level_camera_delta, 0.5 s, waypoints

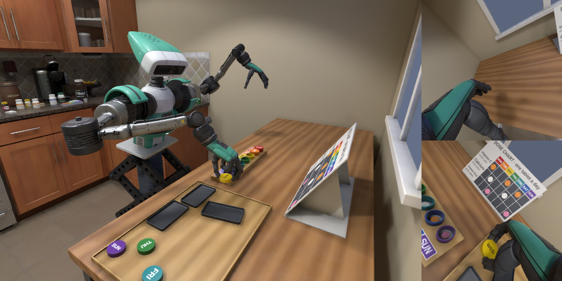R 53 383 701, -1 100 0, 97 0 -23, 37, tips 15 20 124, 23 72 125, 6 73 125, -10 42 56, -22 42 51. L 258 155 1334, 1 100 0, -100 1 1, 96, tips 15 12 123, 21 -106 124, 4 -106 125, -13 -107 122, -28 -104 102. Base. Camera 464, 0 34 94, 100 0 0

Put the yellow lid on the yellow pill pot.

R558506616500500500485t500512498i500495499m500493498r499501500l501499500 L500500500 B500500500
